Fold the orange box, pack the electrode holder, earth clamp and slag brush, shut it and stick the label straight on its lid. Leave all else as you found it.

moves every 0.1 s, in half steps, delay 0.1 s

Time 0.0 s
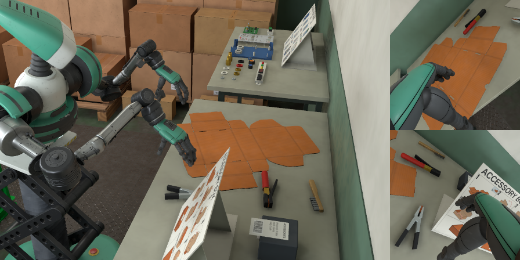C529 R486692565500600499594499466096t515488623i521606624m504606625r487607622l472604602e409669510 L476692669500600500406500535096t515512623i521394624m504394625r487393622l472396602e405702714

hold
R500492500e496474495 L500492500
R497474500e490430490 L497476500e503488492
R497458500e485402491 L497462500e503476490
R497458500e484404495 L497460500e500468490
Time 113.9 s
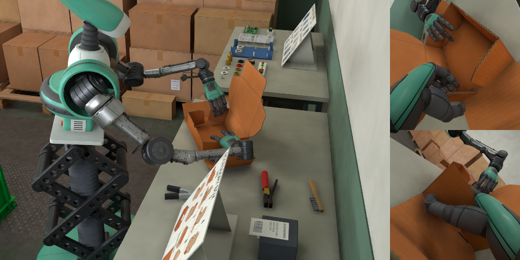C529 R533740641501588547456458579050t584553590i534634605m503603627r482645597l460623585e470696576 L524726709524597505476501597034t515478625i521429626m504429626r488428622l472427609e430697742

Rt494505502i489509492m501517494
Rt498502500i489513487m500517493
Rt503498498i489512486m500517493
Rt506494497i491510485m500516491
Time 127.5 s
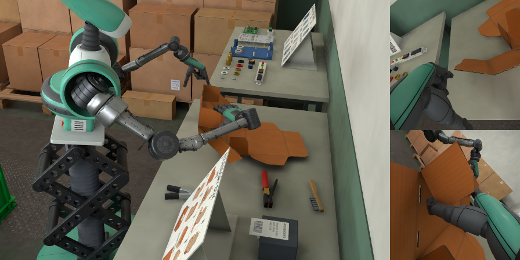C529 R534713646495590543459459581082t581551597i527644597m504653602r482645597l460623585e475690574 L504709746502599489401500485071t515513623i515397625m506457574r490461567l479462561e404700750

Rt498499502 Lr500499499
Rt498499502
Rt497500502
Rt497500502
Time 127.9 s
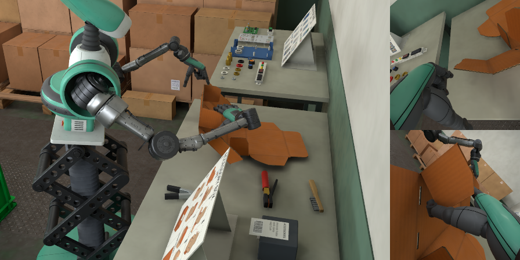C529 R534713646495590543459459581084t578550600i527644597m504653602r482645597l460623585e475690574 L504709746502599489401500485071t515513623i515397624m506457574r490460566l479461560e404700750

hold
Rt498500501
Rt499500501
Rt499500501
hold
Rt500501500
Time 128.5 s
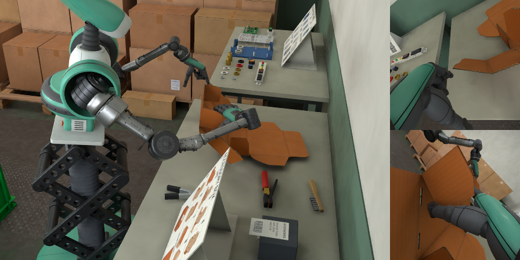C529 R534713646495590543459459581085t576549602i527644597m504653602r482645597l460623585e475690574 L504709746502599489401500485071t515513623i515396624m506457574r490460566l479461560e404700750

Rt501501499
hold
Rt501501498
Rt501501498
Rt502501498
Rt502501498
hold
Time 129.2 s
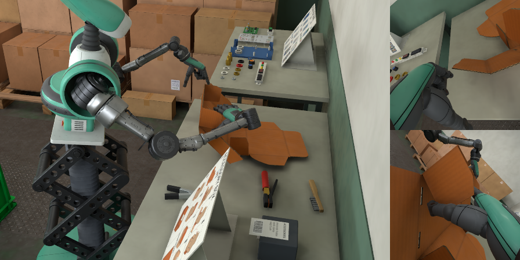C529 R534713646495590543459459581084t578550600i527644597m504653602r482645597l460623585e475690574 L504709746502599489401500485071t515513623i515396624m506457574r490460566l479461560e404700750

hold
Rt501501499
Rt501502498
Rt502502498
hold
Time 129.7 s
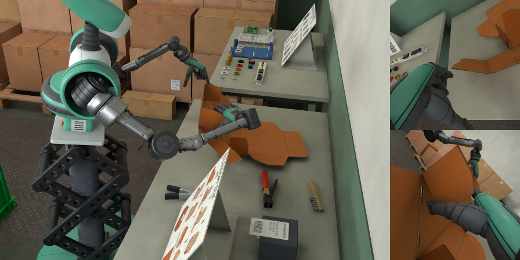C529 R534713646495590543459459581083t580551598i527644597m504653602r482645597l460623585e475690574 L504709746502599489401500485071t515513623i515396624m506457574r490460566l479461560e404700750

Rt501501498
Rt501501499
Rt501501499
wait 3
Rt499500500
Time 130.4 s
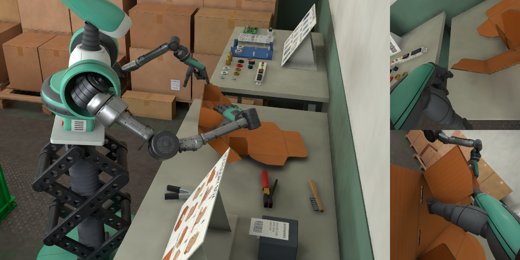C529 R534713646495590543459459581082t582552596i527644597m504653602r482645597l460623585e475690574 L504709746502599489401500485071t515513623i515396624m506457574r490460566l479461560e404700750

Rt498500501
Rt498499502
Rt498499502
Rt497499502
Rt497500502
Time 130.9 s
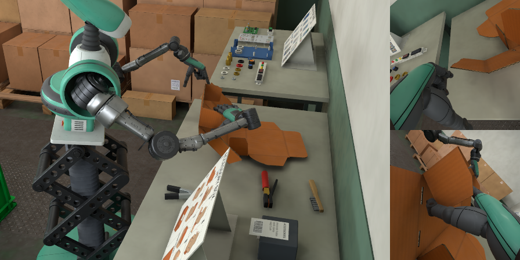C529 R534713646495590543459459581083t580550598i527644597m504653602r482645597l460623585e475690574 L504709746502599489401500485071t515513623i515396624m506457574r490460566l479461560e404700750

Rt497500502
Rt497500502
Rt498500502
Rt498500501
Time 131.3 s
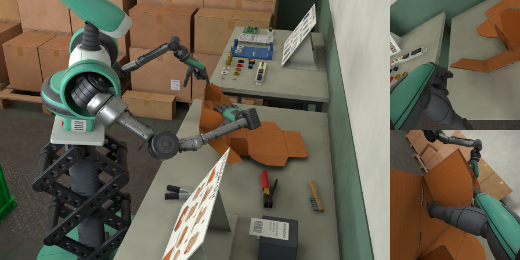C529 R534713646495590543459459581084t577549601i527644597m504653602r482645597l460623585e475690574 L504709746502599489401500485071t515513623i515396624m506457574r490460566l479461560e404700750

Rt499500501
hold
Rt500501500
Rt500501499
Rt501501499
Rt501501499
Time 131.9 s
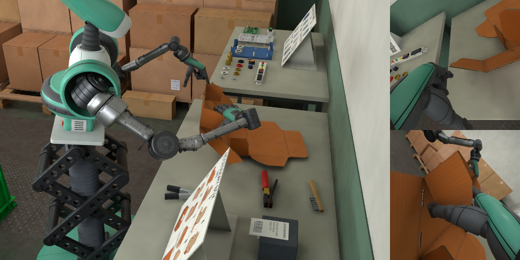C529 R534713646495590543459459581085t576549602i527644597m504653602r482645597l460623585e475690574 L504709746502599489401500485071t515513623i515396624m506457574r490460566l479461560e404700750

Rt501501499
Rt501502498
hold
Rt501501498
Rt501501498
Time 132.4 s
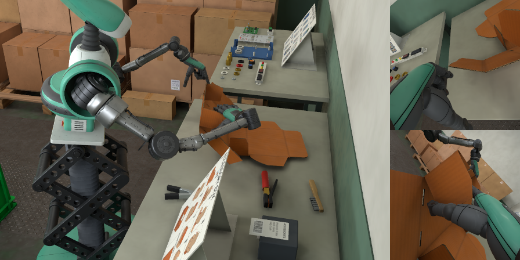C529 R534713646495590543459459581083t578550600i527644597m504653602r482645597l460623585e475690574 L504709746502599489401500485071t515513623i515396624m506457574r490460566l479461560e404700750

Rt502501498
hold
hold
hold
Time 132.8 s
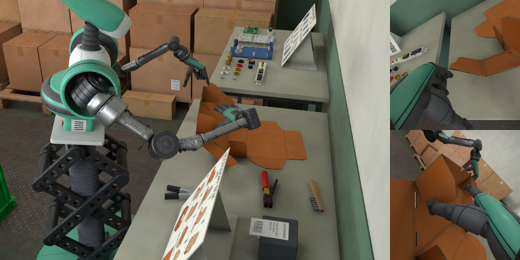C529 R534713646495590543459459581082t580551598i527644597m504653602r482645597l460623585e475690574 L504709746502599489401500485071t515513623i515396624m506457574r490460566l479461560e404700750

hold
hold
hold
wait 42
R508466493t497493506i499492509m500488511r502485513l503496506 L494492528t501493502i500502501
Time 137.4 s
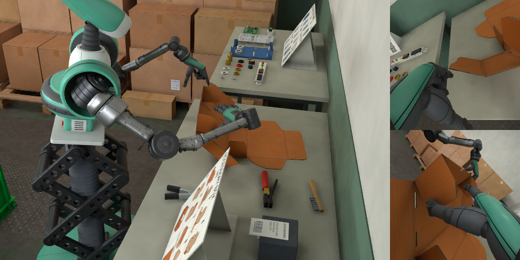C529 R534713646495590543459459581082t580551598i527644597m504653602r482645597l460623585e475690574 L504709746502599489401500485071t515513623i515396624m506457574r490460566l479461560e404700750

R513432490t478468522i495466526m500452523r505466523l511482518 L488482554t501487502i500507501
R513404503498502499500t447444526i494464526m500460521r505466521l511483516 L481466564t500485501i499512501
R504404524494506501500t445446517i496472517m500472510r503477511l508488510 L472452556t500487496i500512497
R490426545485522503500t458466505m500490502r501490504l503496503 L465438546t500490491i500511492
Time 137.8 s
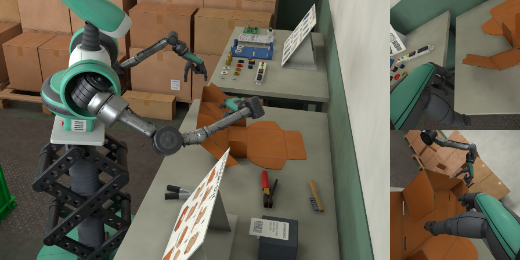C529 R536696647495591542460460582093t537502625i521609623m504612625r487610620l471606601e479684575 L500703757502599489401500485049t515497624i515409625m506457574r490460566l479461560e402696754

R475460559472540506500t483485498e499496489 L463436535t500488484i500511486
R466490564465550506500t494495498l501499501e497502485 L475456519t501489491i500509493
R464502563464554508500t495498499 Lt500488499i501513496m500500498r500500498l500500498
R464516560464554508500 Lt500499496i500501495m500500499r500501500l501500500
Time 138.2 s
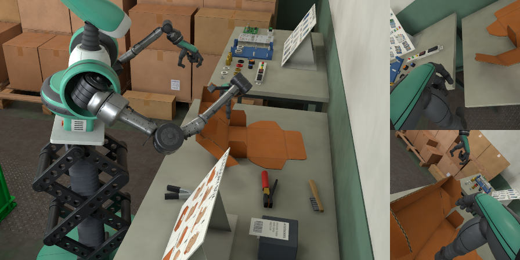C529 R530692658501598521491479597096t518488623i521606624m504606626r487607622l472605602e479683574 L495694762502599489401500485029t516483612i515422615m506457574r490460566l479461560e401693756

R469526557465552506500 Lt500497496i501503498r500500499l500500499
R477556540476536504500 Lt500489493i501509497m500500498r500499498l500500498
R487584520489518501500 Lt500502499i500498498m500500501r500500501l500500501
R494602505497506500500 Lt500497500i501504496m500500499r500500499l501500500
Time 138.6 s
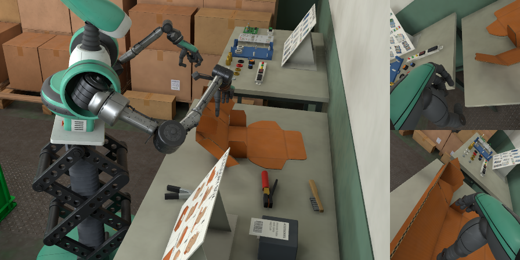C529 R526703666501600503517497598096t515488623i521606624m504606626r487607622l472605602e478685576 L495694762502599489401500485018t516476608i516430611m506457572r490459564l478461558e401693756

R498600499500502500500 Lt500509500i499492497m500500502r500500502l500500501
R497592498 L500498500t500505499
R496578499 Ll500500501
R492560501
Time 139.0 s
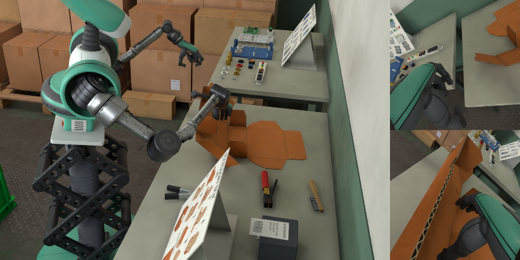C529 R525722666500600503518497598096t515488623i521606624m504606626r487607622l472605602e474692575 L495694762502599489401500485029t516483607i516422608m506457574r490460566l478461559e401693756

R490546500
R487540500
R487542500
R489540501
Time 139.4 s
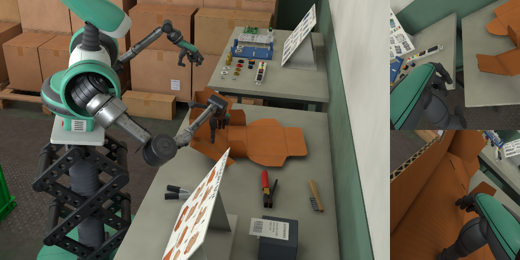C529 R523731666501600503518497598096t515488623i521606624m504606626r487607622l472605602e471696575 L495694762502599489401500485030t516484607i516422608m506457574r490460566l479461560e401693756

R490540500
R491538498
R494534498
R497520498
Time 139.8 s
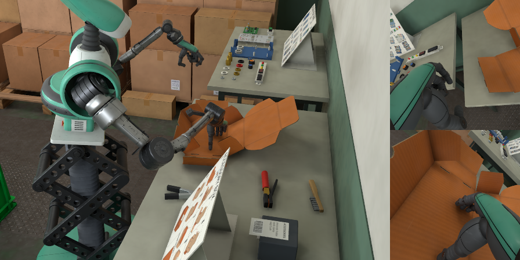C529 R521738667501600504518496598096t515487623i521606624m504606625r487607622l472605602e468698574 L495694762502599489401500485030t516484607i516422608m506457574r490460566l479461560e401693756

hold
R500516497
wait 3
Rt500501500
Rm500501501 L504500501
hold
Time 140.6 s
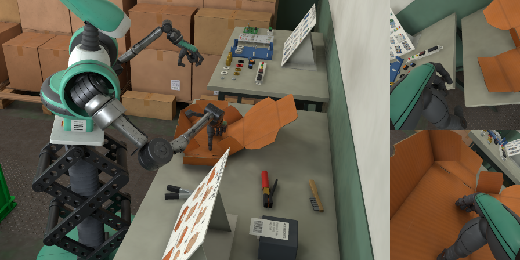C529 R521738667502600504518496598096t515487622i521606624m504606625r487607622l472605602e468698574 L495694762502599489401500485030t516484607i516422608m506457574r490460566l479461560e401693756

Rt501502500
Rt501503501
Rt501504501
Rt501505502
Rt501505501
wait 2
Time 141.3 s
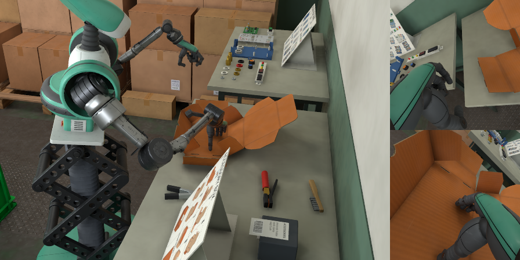C529 R521738666502600504518496598096t515488622i521606624m504607625r487607622l472605602e468698574 L495694762502599489401500485030t516484607i516422608m506457574r490460566l479461560e402693756

R504518495498496503500 L513516487502514497500
R509520492498492503500m499499501 L522532474505530494500
R514520485499488502500 L527542468505540494500
R519520482499486502500t497504501m499498501 L530540468506540495500
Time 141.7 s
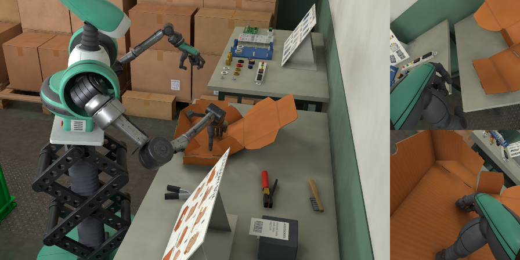C529 R522738666501600504513496599096t521490623i521606624m504608625r487607622l472605602e469697575 L498699758503600492400504503030t516484607i516422608m506457574r490460566l479461560e402695755

R524520476499484502500t494503501 L530540468508540493500
R528520474499482502500t491503501m499496501 L531538466506538492500
R525520474499482502500t490503500m499495501 L528540466506538492500
R524520476500482500500t490503499m499493501 L528540466506538492500
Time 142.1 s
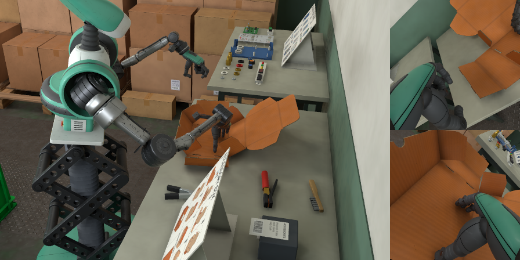C529 R526738662500600503502497600096t519490623i521606624m504611625r487607622l472605602e472695576 L504707751506600495405508530030t516484607i516422608m506457574r490460566l479461560e404696753

R524520476500482500500m499492501 L528538466506540492500
R523518477502482501500t491504500m500491501 L528538466508540493500
Rt490503500m500491502 L528538466508538493500
Rm501492502 L526538470505536494500
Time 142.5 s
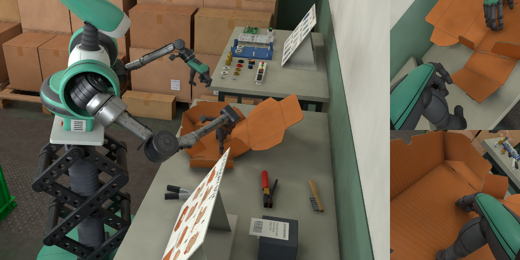C529 R530738659500600503492497600096t517491622i521606624m503608624r487607622l472605602e473693578 L509714744511599498418510556030t516484607i516422608m506457574r490460566l479461560e409698752

R502518494t491503500m501492502 L517524481504524495500
hold
Rm501492502
R500520493499500502500m501492502
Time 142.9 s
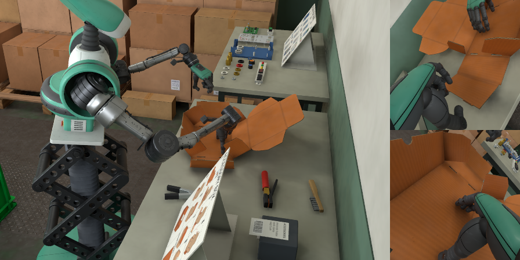C529 R530738659500600503492497600096t514490622i521606624m503607625r487607622l472605602e473693578 L511717742513599499425511565030t516484607i516422608m506457574r490460566l479461560e411698751

Rt494503500m501492502
R502520494499498502500
Rt495502500
Rt496502500
hold
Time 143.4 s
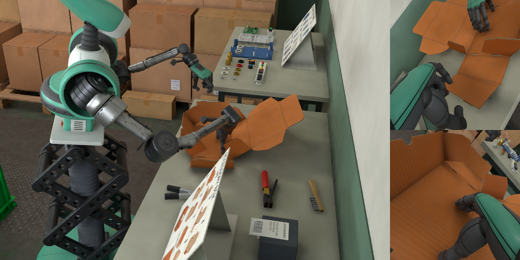C529 R530738659500600504492496600096t514491622i521606624m504605625r487607622l472605602e473693578 L511717742513599498424511565030t516484607i516422608m506457574r490460566l479461560e411698751

Rm501495501
Rt497502500m501496501
L504502498
hold
Rt498502500m501496501 L503502500
Rm501497501
hold
Rt498502501
hold
Rt499502501m500497502
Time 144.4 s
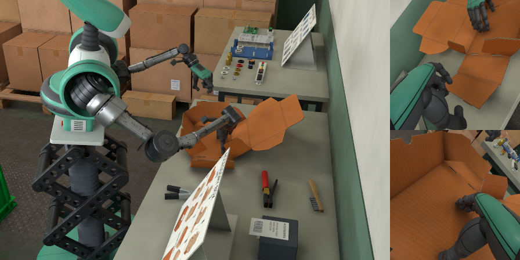C529 R530738659501600503492497600096t514491623i521606624m504605625r487607622l472605602e473693578 L511717742513599498424511565030t516484607i516422608m506457574r490460566l479461560e411698751

hold
R499520494m500498501
Rt499501500m500499501
hold
Rt500501500
hold
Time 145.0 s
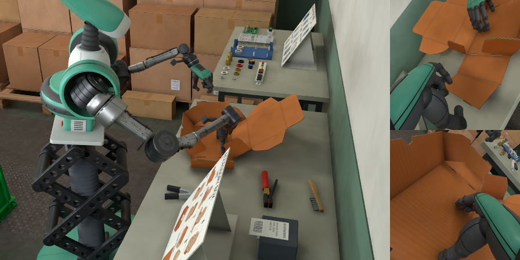C529 R530738659501600504492496600096t515491623i521606624m504605626r487607622l472605602e473693578 L511717742513599499424511565030t516484607i516422608m506457574r490460566l479461560e411698751

Rm500500501
hold
Rt500501500
Rt501501500
hold
Rm499500500
hold
hold
Rm500501500
Rt502501500
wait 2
Rt502500501
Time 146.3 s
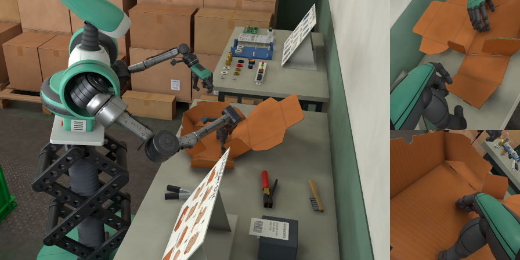C529 R530738659501600503492497600096t515492622i521606624m504606625r487607622l472605602e473693578 L511717742513599499424511565030t516484607i516422608m506457574r490460566l479461560e411698751

hold
Rm499501501
hold
L511504483499488502500
L527508448498462506500e510520477
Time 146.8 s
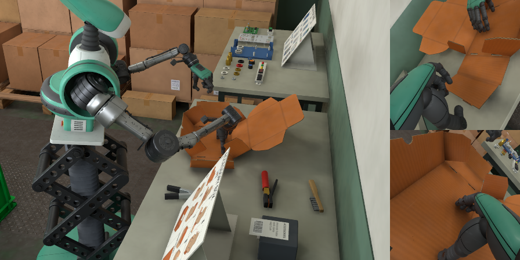C529 R530738659501600503491497600096t515492623i521606624m504606625r487607622l472605602e473693578 L511717742513599499424511564030t516484607i516422608m506457574r490460566l479461560e411698750

Rt503500500 L541510418497442510500e521530463
Rm499502500 L545508406497434510500e535532454
Rt503501500 L544516410498436509500
Rm499502500 L540530422497444508500
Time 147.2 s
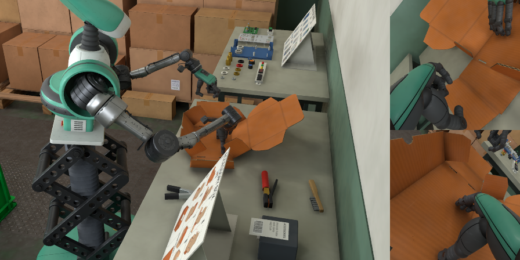C529 R530738659501600503491497600096t515492623i521606624m504606625r487607622l472605602e473693578 L518719726506600500405506529030t516484607i516422608m506457574r490460566l479461560e417705742

Rm499502500 L528548444498458506500
Rt503501501 L516568469499476502500
L506580489
L500582500
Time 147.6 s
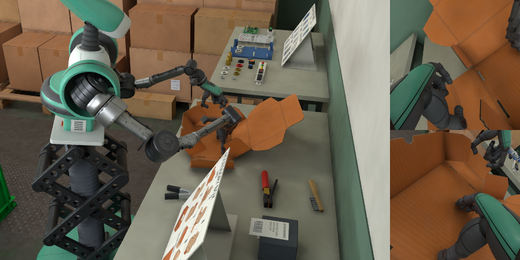C529 R530738659501600503491497600096t515492623i521606624m504606625r487607622l472605602e474693578 L523730716503600500400503504030t516484607i516422608m506457574r490460566l479461560e419709734

L500570500
Rt503500500 L502552501
R498518496m499503501 L503532500
R498512496 L502518501
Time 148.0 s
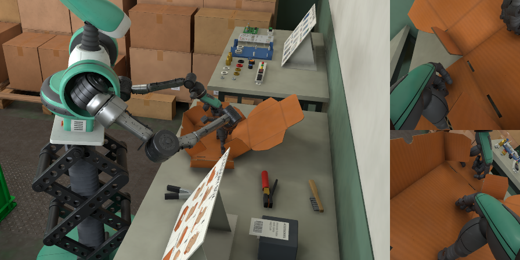C529 R530738659501600503491497600096t515492623i521606624m504606625r487607622l472605602e474693578 L523742716504600500400504504030t516484607i516422608m506457574r490460566l479461560e416711732

R501508498t504499500 L500518500500498503500
R504508501499496502500 L497518500500496503500t500501500
R506508499499492502500m501501500 L492518497499494502500
R508508499499490502500m501501500 L486516495500490500500
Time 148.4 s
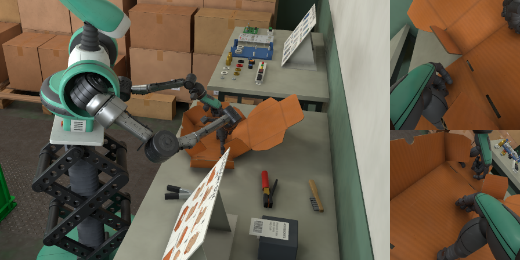C529 R530738658501600503490497599096t518492623i521606624m503608626r487607622l472605602e474693578 L523742716503600500400503502029t515483606i516422608m506457574r490460566l479461560e416711732

R510508497499488502500m501500499 L482516494500486500500t502503501
R512508497499486502500t497500499 L480516490499486502500t503505501
R514508495499484502500t495501500 L479516489499486502500t504507501
R514506495500484500500t495501500m500498500 L477516487499486502500i500501500
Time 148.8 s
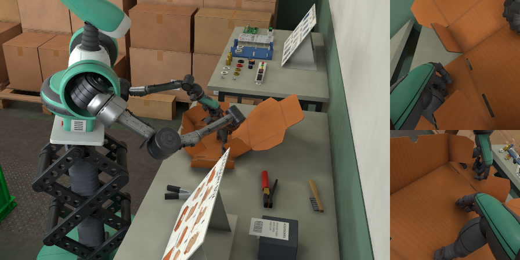C529 R532738658500600502481498598096t521491623i521606624m505609625r487607622l472605602e476690582 L520742714503600500400503493026t513480606i516421608m506457574r490460566l479461560e413713730

R514506495500486500500t494503501 L477516487500486500500t505508501
R512506494502486501500t495503501m500497501 L480516487500486500500t505509501
R508506496502488501500t494503501m499496501 L483516489499488502500t505510501
R507506498t494502500 L489516491t505510501
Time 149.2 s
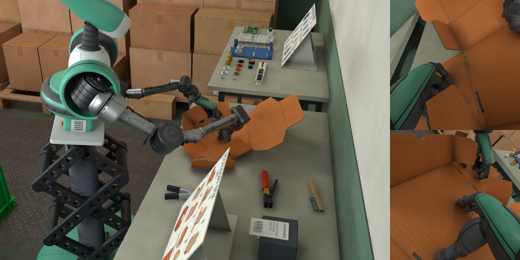C529 R534738657499600503472497596096t519491623i521606624m504608625r487607622l472605602e478688585 L517742713503600501401504484027t515482607i516422608m506457574r490460566l479461560e411715728

Rt494501500m499497501 L494500495
R503510500t495501499m500497501 L495462496t504509500
R503512500m500497501 L497426508501508498500
R501514498t495502500 L499410527501522496500t498497499
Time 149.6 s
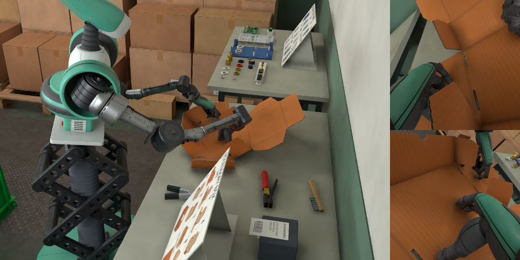C529 R534738657499600503470497595096t516491623i521606624m504607625r487607622l472605602e478688586 L515737712502600500402502483036t519490608i516422608m506457574r490460566l479461560e412714729

R501518498m499497501 L495430549501538496500t497495499
R501520498 L493458568504554495500t497495499
R502522497m499497501 L492478579505566494500t498497499
R502526497 L492484585503570492500
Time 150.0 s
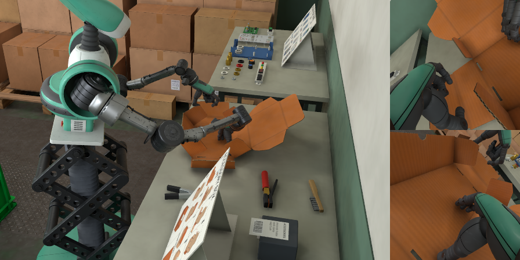C529 R534738658500600503470497595096t516490623i521606624m504606625r487607622l472605602e478688586 L514724722506600502401506513031t516486607i516422608m506457574r490460566l479461560e409707742

R502528497 L494484586502568494500
R502530497 L494484586502568494500e508460539
R504532495 L495488569502556494500
L500494536501532496500
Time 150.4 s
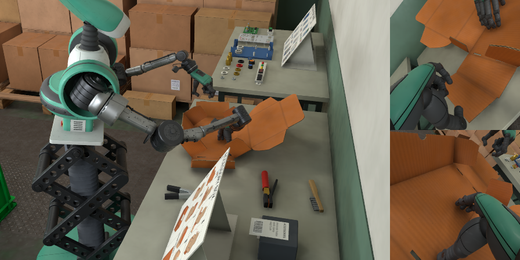C529 R534738658500600503470497595096t516489623i521606624m505605625r487607622l472605602e478688586 L511720740512599500419510558030t516485607i516422608m506457574r490460566l479461560e409698750

R502532494t494504500m498499501
L506504499
L506504499499500502500
Rm498499502
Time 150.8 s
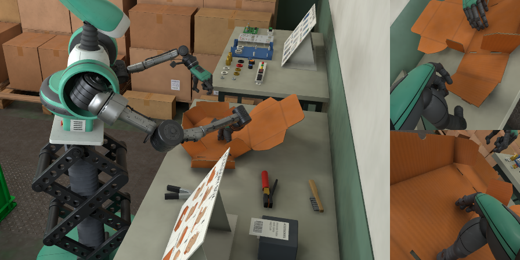C529 R534738658500600503470497595096t516489623i521606624m505606625r487607622l472605602e478688586 L511720742513599499425511565030t516485607i516422608m506457574r490460566l479461560e410698751

Rt493504500m497499502
Rt493504501
hold
L507504500
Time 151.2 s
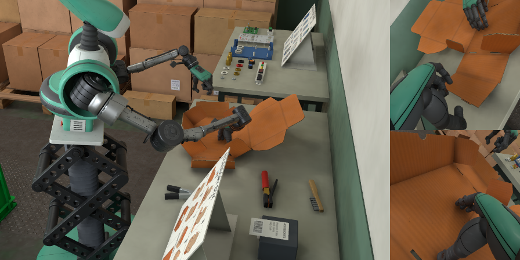C529 R534738658500600504470497595096t516489623i521606624m504606625r487607622l472605602e478688586 L511720742513599498425511565030t516485607i516422608m506457574r490460566l479461560e410698751

Rt493504500
hold
L507504500
Rm497500501
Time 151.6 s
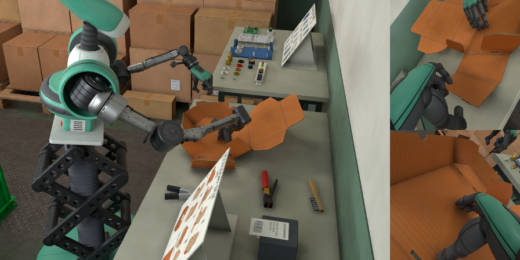C529 R534738658500600504470497595096t516490623i521606624m504606625r487607622l472605602e478688586 L511720742513599498425511565030t516485607i516422608m506457574r490460566l479461560e410698751

hold
hold
hold
Rm498500501
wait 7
Rt494503499
Rt495503499m497501501
Rt494503499
Rt496502500
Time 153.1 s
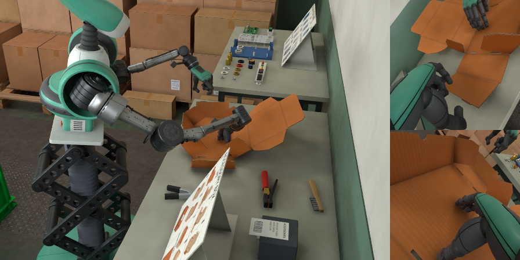C529 R534738658500600504470496595096t516490622i521606624m504606625r487607622l472605602e478688586 L511720742513599498425511565030t516485607i516422608m506457574r490460566l479461560e411698751

Rt501502500
Rt498502500
Rt502502501
hold
Rt497503501
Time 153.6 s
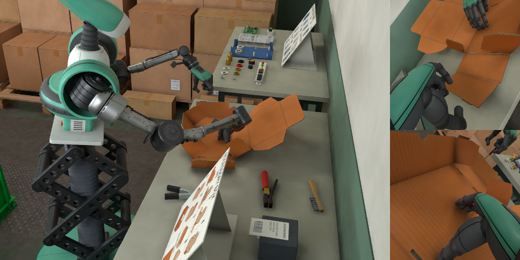C529 R534738658500600504470496595096t516490622i521606624m504606625r487607622l472605602e478688586 L512720742513599498425511565030t516485607i516422608m506457574r490460566l479461560e411698751

hold
Rt498502500
Rt499502500
Rt501502501
Rt497502501 L516508505500504500500
Rt498502501m497502501 L547522514500518500500
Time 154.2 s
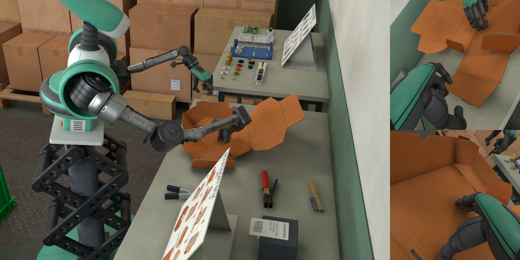C529 R534738658500600505470496595096t516490622i521606624m504606625r487607622l472605602e478688586 L512720742513599498425511565030t516485607i516422608m506457574r490460566l479461560e411698751

Rt496502500 L573538521500528503500
Rt497502500 L568552517500528503500
Rt498502500 L548560507500520500500
Rt502502500 L523560493498510496500
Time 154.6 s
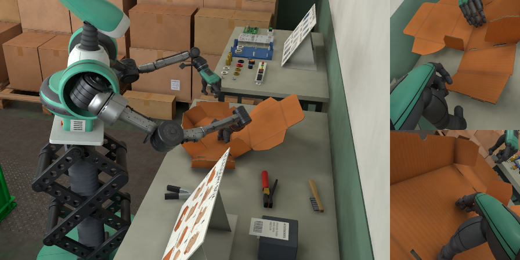C529 R534738658500600504470496595096t516490622i521606624m504606625r487607622l472605602e478688586 L523727745512599496437511577030t516485607i516422608m506457574r490460566l479461560e427695747

Rt497502500 L509550482495502494500
L500534467489500491500
Rt498502500 L500508457487500490500
Rt497502500 L502476451492500494500
